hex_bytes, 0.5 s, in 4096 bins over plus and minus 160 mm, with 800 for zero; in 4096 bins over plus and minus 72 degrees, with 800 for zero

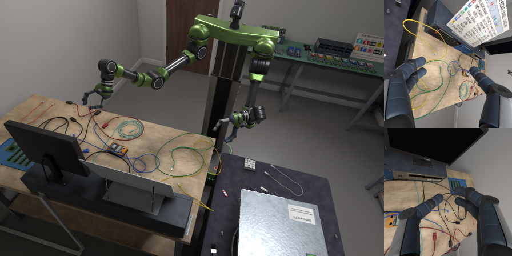R -495 813 943, -68 60 -42, -72 -63 28, 20, tips 0 -17 143, 12 20 145, -12 20 145. L 235 872 836, -65 64 -42, -74 -66 15, 84, tips 0 51 145, 12 -50 147, -12 -50 147. Base. Camera 2107, 6 70 71, 100 -8 0

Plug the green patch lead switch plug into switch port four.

A6E1FA8838508D0402CF08008068088007E280A8007E280B800800800800800800551800800800800800800800800800800800800
